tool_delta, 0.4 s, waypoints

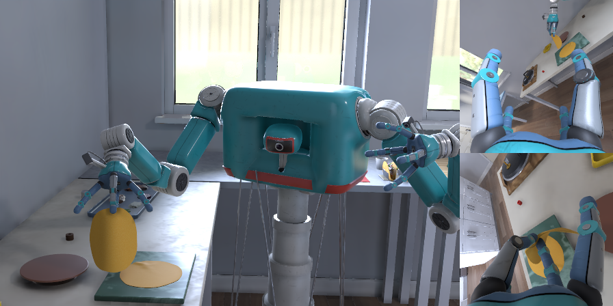R -265 393 1184, 10 65 -75, -8 76 65, 0, tips 0 -6 124, 83 0 118, 0 6 127, -83 0 118. L 362 252 1190, -96 15 -23, -22 11 97, 126, tips 0 73 123, 73 0 123, 0 -73 123, -73 0 123. Base. Camera 569, 0 21 98, 100 -2 0

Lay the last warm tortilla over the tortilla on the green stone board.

R408474555503480483500t500507496i500500500m500488494r499500500 L500500500 B500500500
